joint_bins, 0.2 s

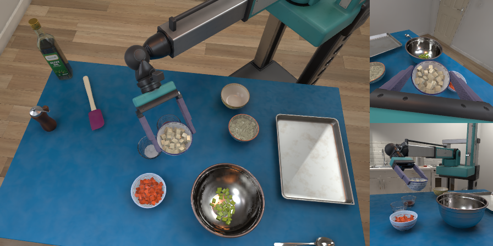R joints 0 92 287 55 -84 93, 887 221 1060, 11 82 -57, 99 -11 4, 113. Torso joints 665. Camera 1079 508 1826, -29 -36 -89, -79 62 0

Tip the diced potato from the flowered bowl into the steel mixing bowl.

115 131 130 120 140 132 205 128
